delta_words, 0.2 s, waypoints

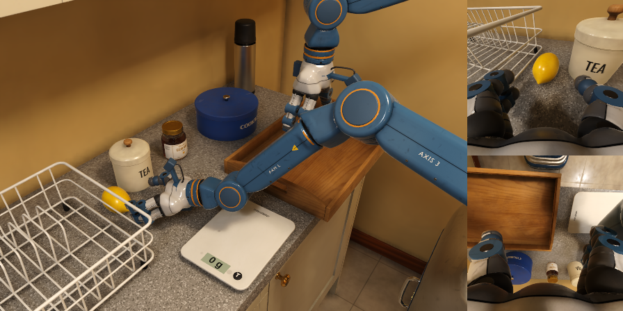R 164 410 728, 0 100 0, -61 0 -79, 115, tips 0 -72 116, 15 70 117, -15 70 117. L -204 594 666, -93 26 24, 25 0 97, 80, tips 0 52 116, 15 -50 117, -15 -50 117. Camera 655, 0 59 81, 100 1 0

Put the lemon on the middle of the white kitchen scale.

R right 0 L right 0 tipaway 0 open 1t500500500i500500500m500500500
